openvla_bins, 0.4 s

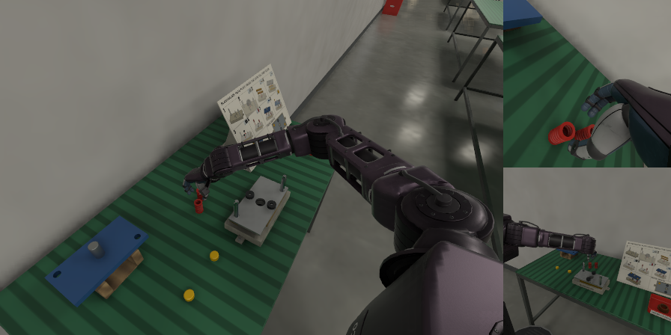R -173 84 780, -5 72 69, -87 -37 32, 42, tips 12 12 104, 20 67 105, 5 66 105, -8 34 55, -18 33 50. Base. Camera 1493, 5 -72 -69

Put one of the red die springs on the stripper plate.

127 135 134 128 128 128 132 128 128 128 128 128 128 128 128 128 128 128 128 128 128 128 128 128 128
